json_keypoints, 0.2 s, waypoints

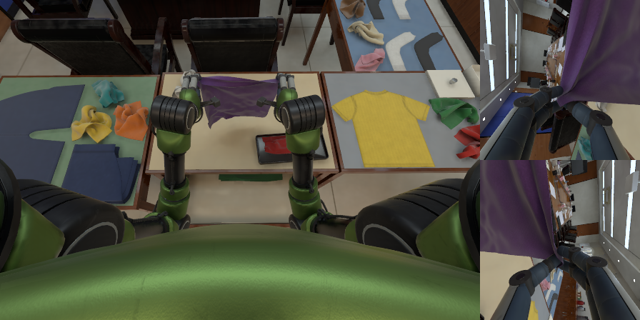R 544 -129 1162, 98 0 -21, 21 -9 97, 0, tips 0 -5 146, 12 4 147, -12 3 147. L 542 139 1162, 98 0 -21, -21 -9 -97, 0, tips 0 6 146, 12 -4 148, -12 -1 147. Base. Head 0 69. Camera 96 1 1638, 36 0 -93, 0 -100 0
{"right": {"points": [426.3, -129.1, 1187.1, 541.5, -128.3, 1152.1, 545.7, -130.0, 1171.6], "thumb": [0.0, -5.3, 146.2], "index": [11.5, 4.2, 147.4], "middle": [-11.5, 3.0, 146.9]}, "left": {"points": [425.1, 139.0, 1187.3, 540.2, 138.1, 1152.0, 544.4, 139.8, 1171.5], "thumb": [0.0, 6.1, 145.8], "index": [11.5, -3.7, 147.8], "middle": [-11.5, -0.7, 147.0]}, "base": [0.0, 0.0, 0.000], "head": [0.000, 1.198]}

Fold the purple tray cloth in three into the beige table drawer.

{"right": {"points": [423.1, -129.8, 1188.5, 538.4, -128.9, 1153.7, 542.6, -130.7, 1173.2], "thumb": [0.0, 10.4, 138.1], "index": [11.5, -8.6, 141.3], "middle": [-11.5, -7.8, 141.8]}, "left": {"points": [421.9, 138.4, 1188.7, 537.1, 137.6, 1153.4, 541.3, 139.4, 1172.9], "thumb": [0.0, -8.1, 138.9], "index": [11.5, 9.5, 141.3], "middle": [-11.5, 10.6, 141.3]}, "base": [-52.8, -10.9, 0.000]}
